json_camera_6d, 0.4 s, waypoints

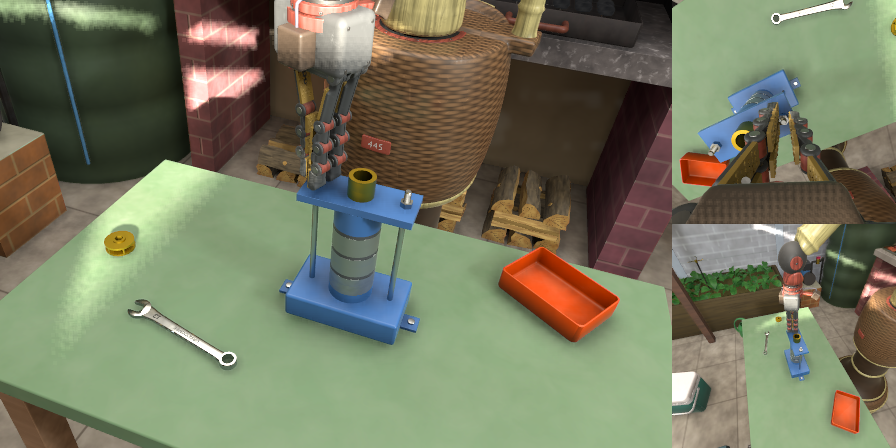R -22 -68 628, -6 78 62, -74 -45 50, 12. Camera 547, 6 -78 -62
{"arm": {"position": [-0.022, -0.068, 0.628], "rotation": [-0.668, 0.430, -0.607, -0.741, -0.451, 0.497], "gripper": 0.012}}

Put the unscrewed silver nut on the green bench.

{"arm": {"position": [-0.023, -0.087, 0.616], "rotation": [-0.664, 0.433, -0.610, -0.746, -0.451, 0.490], "gripper": 0.009}}
